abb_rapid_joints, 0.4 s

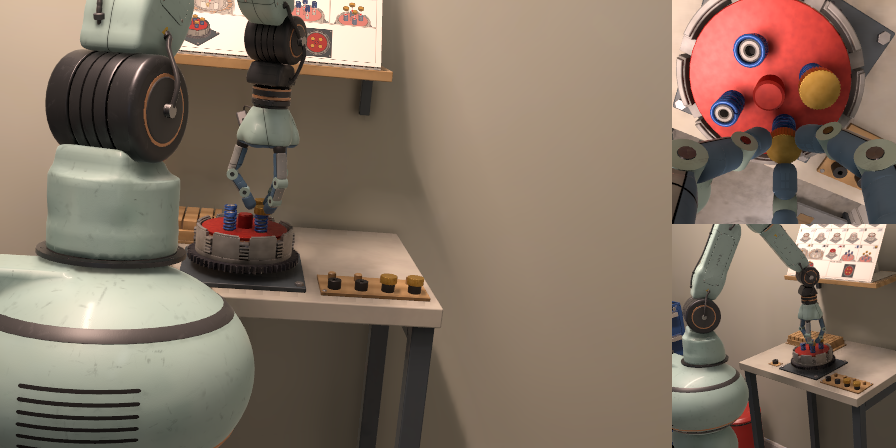R joints 27 17 124 4 35 62, 345 -179 122, 0 0 -100, -5 -100 0, 21, tips 0 -19 146, 17 8 147, -16 10 147. Torso joints 311. Base. Camera -1035 -135 431, 97 -11 -24, -9 -99 9
MoveAbsJ [27.2,16.6,124.0,4.3,35.1,62.5], vmax, fine, tool0;
g_MoveTo 21.2;
Set_thumb [0.0,-18.6,146.4];
Set_index [16.8,7.9,146.9];
Set_middle [-15.7,10.0,147.0];
Set_torso [311.4];
Set_base [0.0,0.0,0.0];

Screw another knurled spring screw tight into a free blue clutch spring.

MoveAbsJ [27.3,14.7,123.3,4.1,37.7,62.9], vmax, fine, tool0;
g_MoveTo 35.0;
Set_thumb [0.0,-25.6,146.4];
Set_index [23.1,11.9,146.4];
Set_middle [-21.7,14.0,146.0];
Set_base [-0.1,-0.1,0.0];
